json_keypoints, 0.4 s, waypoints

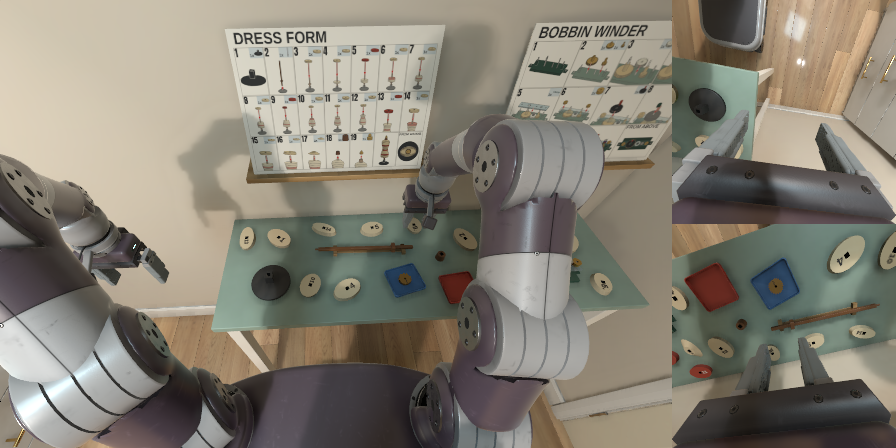R 482 -229 211, 13 1 -99, 6 100 2, 40. L 342 410 230, 0 0 -100, 0 100 0, 94. Base. Camera 18 -3 783, 63 -3 -77, -4 -100 0
{"right": {"points": [466.4, -229.8, 330.3, 480.4, -258.8, 210.9, 483.8, -199.0, 211.8]}, "left": {"points": [341.9, 410.1, 349.6, 341.6, 466.9, 229.5, 341.6, 352.9, 229.7]}, "base": [0.0, 0.0, 0.000]}

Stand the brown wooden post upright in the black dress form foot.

{"right": {"points": [454.3, -236.0, 256.4, 503.0, -272.4, 148.7, 515.7, -213.9, 151.3]}, "left": {"points": [342.1, 409.9, 349.5, 341.9, 466.8, 229.5, 341.9, 352.8, 229.6]}, "base": [0.1, 0.1, 0.000]}
